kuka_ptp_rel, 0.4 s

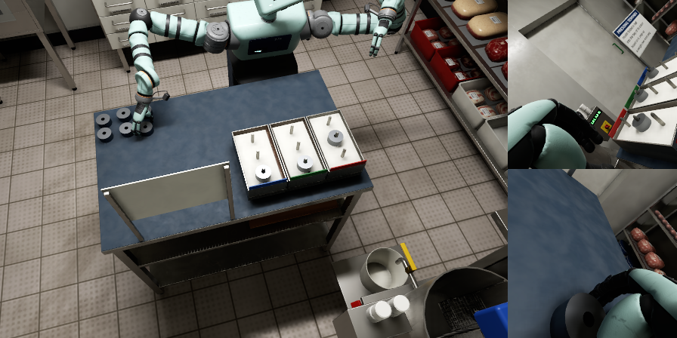R joints 102 129 -90 113 92 -67 78, 454 -575 873, 1 0 -100, 74 -67 0, 67, tips 13 0 105, 18 79 105, 3 79 105. L joints 44 90 35 115 130 -95 43, 471 310 1117, 38 -21 -90, -78 45 -44, 24, tips 12 -21 105, 18 -57 105, 4 -57 105. Torso joints 94. Base. Camera 1411 -333 2075, -49 10 -87, 20 98 0

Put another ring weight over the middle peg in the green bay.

R: PTP_REL {A1 -0.18, A2 -0.05, A3 -0.25, A4 0.12, A5 -0.42, A6 0.43, A7 0.19}
R: GRIP(63.5)
R: SET_thumb({thumb_x 0.1, thumb_y 2.5, thumb_z 0.0})
R: SET_index({index_x 0.0, index_y -3.6, index_z -0.4})
R: SET_middle({middle_x 0.0, middle_y -2.4, middle_z 0.0})
